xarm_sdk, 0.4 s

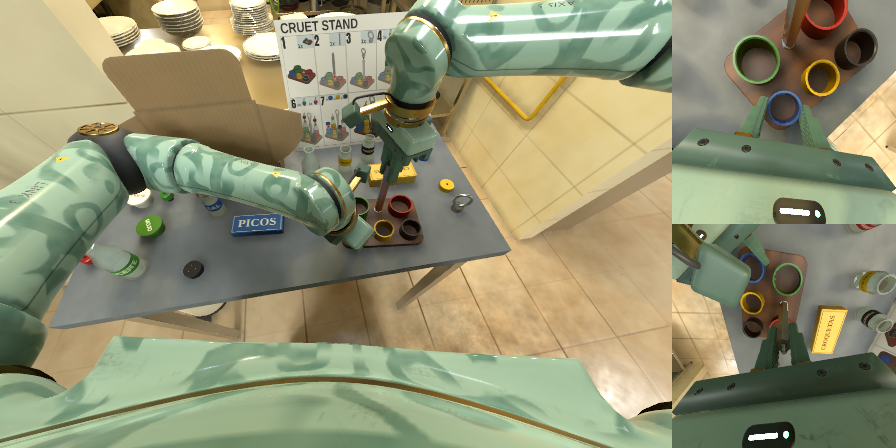R 464 -88 143, 0 0 -100, 89 45 0, 15. L 388 -30 37, 31 -29 -91, -70 -72 -1, 44. Base. Camera 144 3 471, 51 2 -86, 4 -100 0
right.set_servo_cartesian([463.8, -88.4, 143.5, 180.0, 0.0, 116.7])
right.set_gripper_position(119)
left.set_servo_cartesian([388.5, -29.9, 36.8, -179.6, -24.9, -44.5])
left.set_gripper_position(343)
base.move(0.0, 0.0, 0.0)

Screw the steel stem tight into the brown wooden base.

right.set_servo_cartesian([464.6, -88.3, 144.0, 179.6, 0.1, 94.8])
right.set_gripper_position(0)
left.set_servo_cartesian([388.3, -29.7, 37.1, -179.4, -24.9, -44.5])
left.set_gripper_position(266)
